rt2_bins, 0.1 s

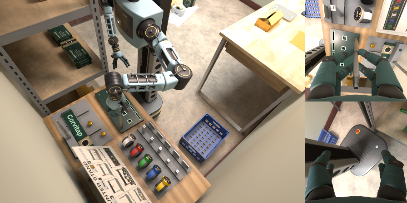R 63 -168 591, 6 61 -79, 63 -64 -45, 112, tips 19 -66 131, 19 66 131, -19 66 131, -19 -66 131. L 408 430 1048, 0 0 -100, 98 19 0, 9, tips 19 12 131, 19 -13 130, -19 -6 128, -19 6 127. Base. Camera 589 856 1880, -36 -39 -85, -82 57 9

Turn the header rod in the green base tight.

0 128 128 128 128 128 128 0 128 128 128 128 128 128 128 128 128 128 128 128 127 128 128 128 128 123 255 128 128 128 128 128 128 128 128 128 128 128 128 128 128 128
